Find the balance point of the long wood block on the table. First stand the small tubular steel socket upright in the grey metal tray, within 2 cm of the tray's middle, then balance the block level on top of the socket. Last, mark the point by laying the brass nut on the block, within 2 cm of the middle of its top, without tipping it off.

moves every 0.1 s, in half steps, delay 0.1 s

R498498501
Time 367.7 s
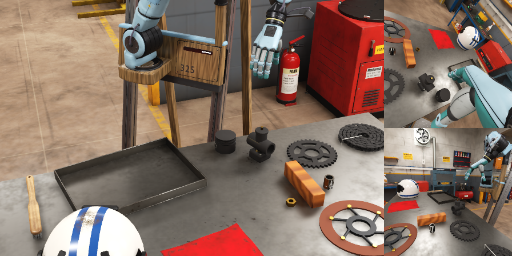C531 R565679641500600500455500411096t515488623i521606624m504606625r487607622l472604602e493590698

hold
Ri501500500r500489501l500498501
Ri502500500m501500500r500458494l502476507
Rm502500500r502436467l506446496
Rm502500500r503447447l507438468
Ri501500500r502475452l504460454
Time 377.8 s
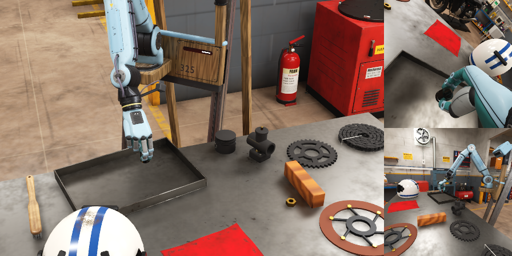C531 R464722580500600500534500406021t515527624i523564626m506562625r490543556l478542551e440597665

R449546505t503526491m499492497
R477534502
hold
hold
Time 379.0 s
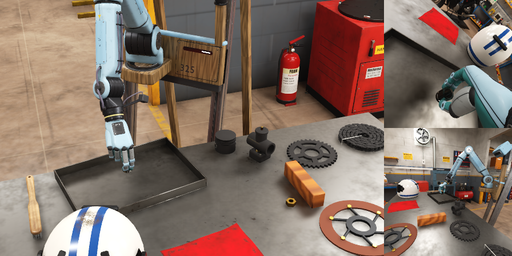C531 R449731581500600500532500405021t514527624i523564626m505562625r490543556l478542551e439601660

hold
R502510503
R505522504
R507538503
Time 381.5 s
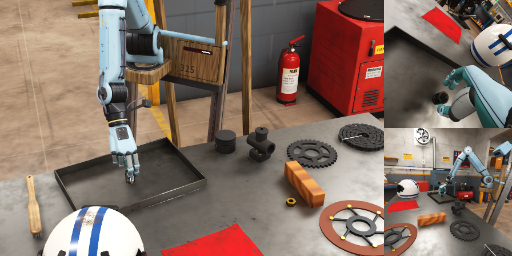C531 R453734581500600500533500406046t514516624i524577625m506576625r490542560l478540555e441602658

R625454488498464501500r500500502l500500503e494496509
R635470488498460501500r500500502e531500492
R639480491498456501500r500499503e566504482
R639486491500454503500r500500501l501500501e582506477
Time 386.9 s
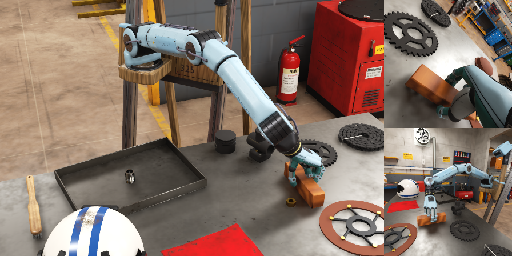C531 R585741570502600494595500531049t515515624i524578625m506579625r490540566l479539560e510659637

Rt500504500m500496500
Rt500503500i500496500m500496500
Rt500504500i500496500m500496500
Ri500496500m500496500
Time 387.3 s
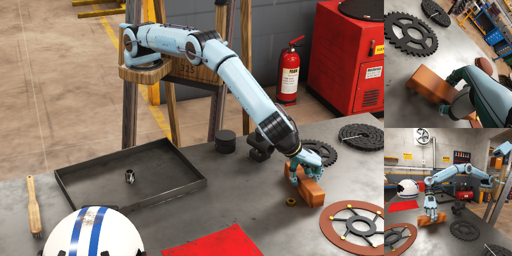C531 R585741570502600494595500531040t516519624i524573625m506574625r490540566l479539560e510659637

Rt499499500i500501500m500496500
Rt500506499i500497499m500498499
Rt501518496i499492498m500494498r500500498l500500498
Rt503530492i498486497m499489496r500500497
Rt503531491i498485497m499487496l501500497
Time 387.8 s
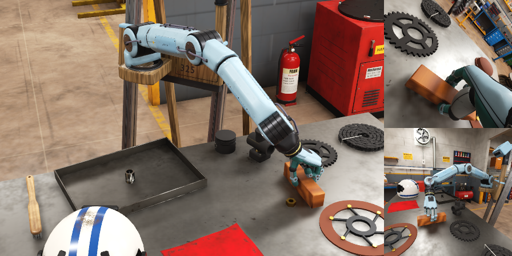C531 R585741570502600494595500531036t515521624i524572625m507572625r490540565l479539559e510659637

R498494501i498484496m499485495r500500497
R498482501t503530490i499483496r500500497l501501498
R497464502l500500498
R481438504499506498500r500500497l500500498
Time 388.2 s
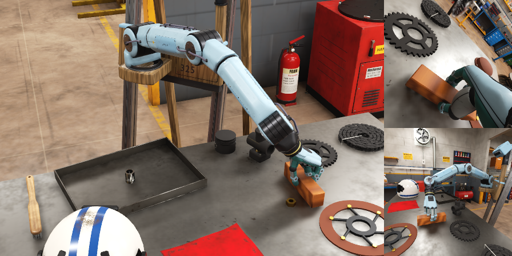C531 R585740570502600494595500531034t515522624i524571625m506571625r490540562l479540556e510658637

R456420507499512498500e465404516
R420420509500522500500r500501497l500501498e443372527
R392434512500530500500e428364530
R375452514500538500500e423370534
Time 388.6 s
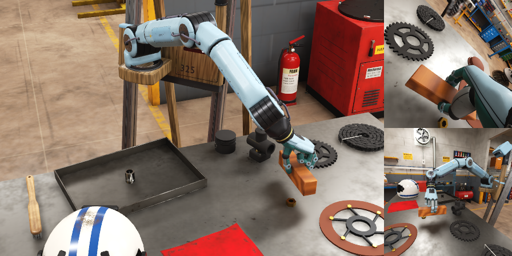C531 R577728571502600493597500523034t515522624i524571625m506571625r490540559l479540553e505645639

R366466516500542500500r500501498l500501498e421382538
R364476517501544502500e424398538
R363482516501544502500
R367484515501546502500r499501499
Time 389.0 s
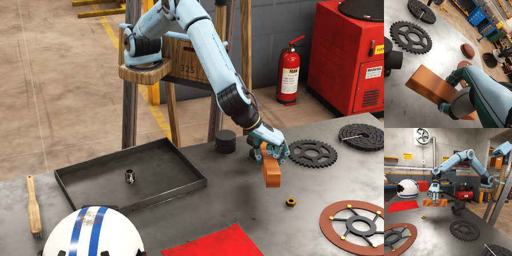C531 R555723573500600493600500499034t515522624i524571625m506571625r490541557l478541551e492624645

R372486514498546501500
R377486515498546501500
R379486514500546500500
R382486514501546502500
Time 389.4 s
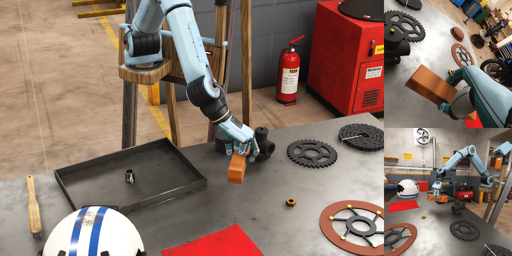C531 R533721575498600493596500472034t515522624i524571625m506571625r490542556l478542551e481612651

R383486513501546502500
R383486513501546502500
R382486511500546500500e446462534
R381488513500546500500e445464533
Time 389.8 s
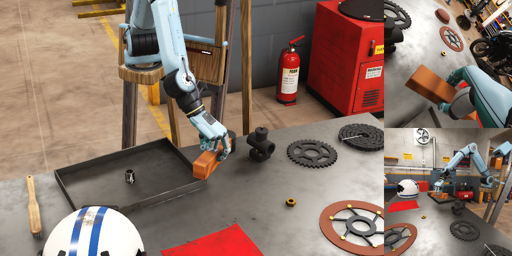C531 R513719576496600495585500448034t515522624i524571625m506571625r490542556l478542551e472604658

R379488514498546501500
R377486515498546501500
R372486514501546502500
R369486514501546502500
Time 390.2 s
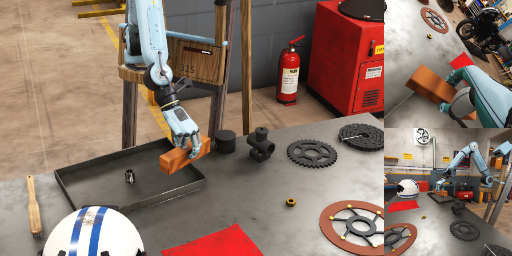C531 R493717578495600495568500427034t515522624i524571625m506571625r490542556l478542551e463598663

R365488514501546502500
R363490516500544500500
R363494516500540500500
R375500514500534500500
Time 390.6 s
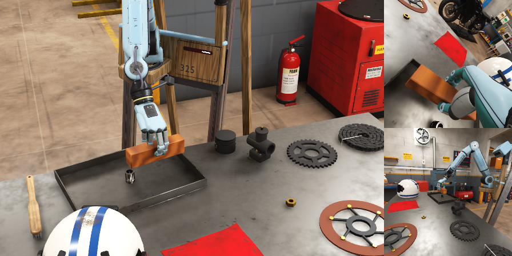C531 R470716580494600497546500411034t515522624i524571625m506571625r490542556l478542551e456594668

R389506511498528501500
R421512510
R450516506
R475512503501504502500
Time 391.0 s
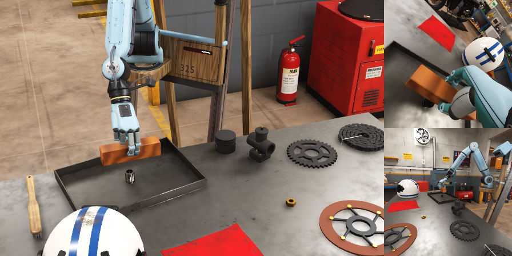C531 R452717581494600497533500406034t515522624i524571625m506571625r490542556l478542551e451593670

hold
hold
hold
hold
hold
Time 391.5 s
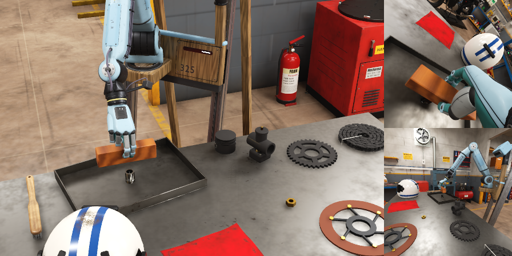C531 R450718582493600498531500405034t515522624i524571625m506571625r490542556l478542551e450594669

R502498503
R505500504
hold
R504498502
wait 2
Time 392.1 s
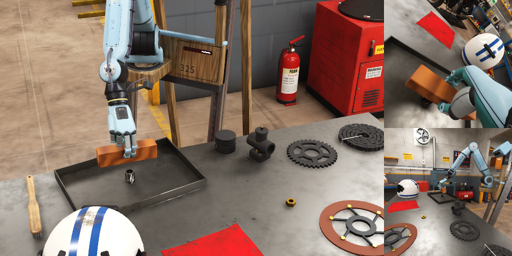C531 R451719582493600498531500405034t515522624i524571625m506571625r490542556l478542551e450594669

hold
R501510502
R502524499
R502542499
R502552499
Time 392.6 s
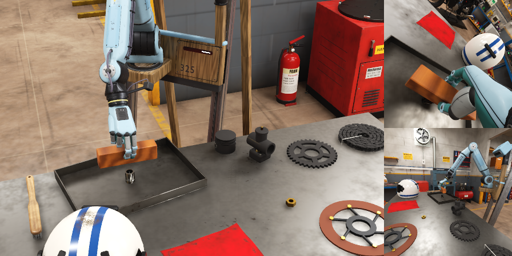C531 R451720582493600498532500405034t515522624i524571625m506571625r490542556l478542551e450595668

R500546500
R500536500
R500522500
R500516503
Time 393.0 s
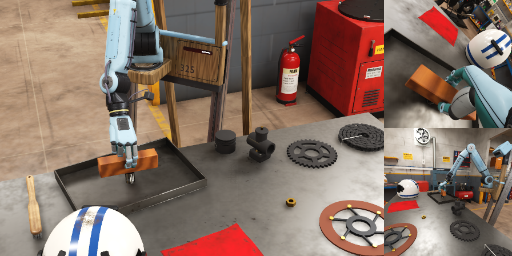C531 R451728581493600498532500405034t515522624i524571625m506571625r490542556l478542551e453599661

hold
hold
R501500502
hold
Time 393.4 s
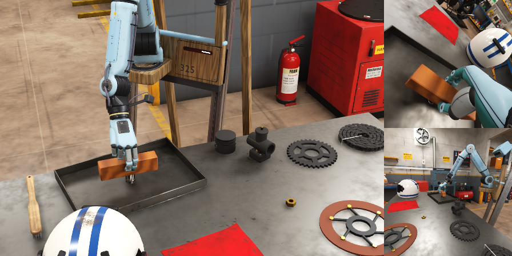C531 R451730581493600498531500405034t515522624i524571625m506571625r490542556l478542551e454600660

hold
Rt501516496i498491498m500493498
Rt500501500i500500501m500499500
Rt500499500i500501500m500501500
hold
Rt501500500i500501500m500501500
R501496502i500501500m500501500
R501484502t500496500i500505500m500505500
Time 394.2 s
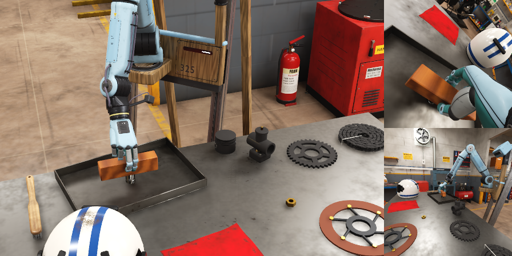C531 R451731581493600498532500405039t515520624i524573626m506573625r490542556l478542551e454600660

R501466502t500491500i500508500m500509500r500499502l500499504
R507438500500498500500t499490500i500508500m500509500r500499506l500499503
R520416498t500494500m500505500l501498506
R553420488499494498500l501499504
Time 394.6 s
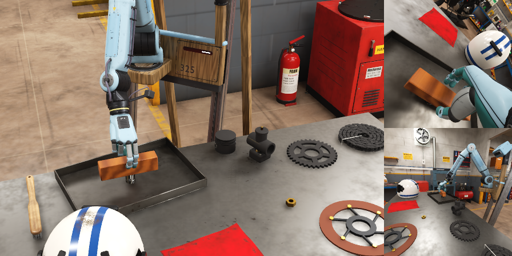C531 R452724581493600498532501405055t515511624i524581626m506582625r490541560l478541554e452598663

R589440480499492498500t500501500r500500502l500500503
R616468473499488498500r500500502l500500502
R629486470502486499500r500500502
R632498471502486499500r500500502
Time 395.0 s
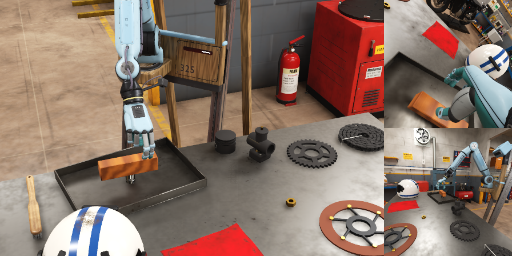C531 R463716578494600498536500407056t515511624i524582626m506583625r490541563l478540558e451594669

R635504471500484497500r500500502l501500501
R633508472500484497500
R632510471500482497500
R632510471500482497500
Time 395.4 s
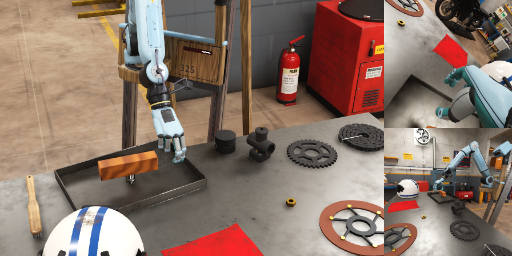C531 R485716573495600498544500410056t515512624i524582626m506583625r490541565l479539559e464597665

R632510471500482497500
R632508471500482497500
R634510470500480497500e577544476
R632510471500480497500e574546476
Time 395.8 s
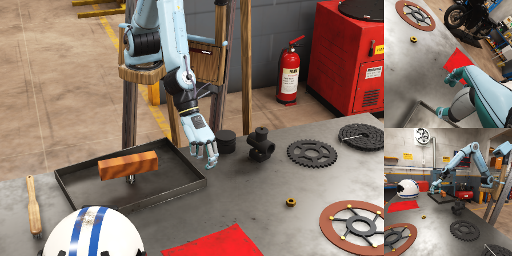C531 R511718567497600499555501416056t515512624i524582626m506583625r490541565l479540559e478603660

R632510471500480497500e574550476
R632510471500482497500e575554478
R632510471502482499500e576560479
R630512472502484499500
